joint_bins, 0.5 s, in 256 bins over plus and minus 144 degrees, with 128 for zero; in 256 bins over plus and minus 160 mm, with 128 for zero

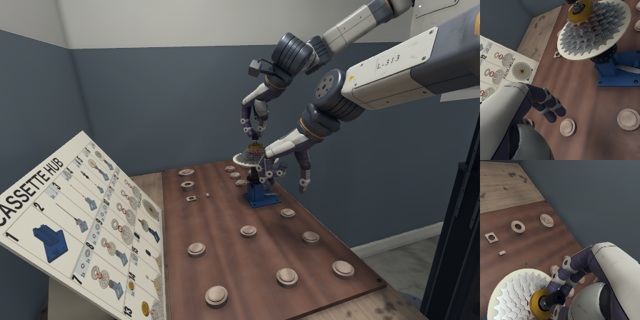R joints 57 5 -82 85 22 -107 112, 539 15 1042, 1 -1 -100, 76 -65 1, 9, tips 9 36 123, 25 57 124, 6 62 125, -10 43 56, -22 42 51. L joints 44 55 -84 112 22 -45 54, 462 178 963, 0 0 -100, -91 42 0, 61, tips 15 -8 124, 24 -85 125, 6 -85 125, -10 -40 66, -21 -39 60. Torso joints 921. Base. Camera 488 693 1210, 13 -93 -34, -99 -13 -5

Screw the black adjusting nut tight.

128 128 128 128 128 128 128 66 120 103 136 130 142 131 129 144 133 128 127 131 127 127 129 128 128 128 128 128 128 128 164 128 128 128 128 128 128 128 128 128 128 128 128 128 128 128 128 128 128 128
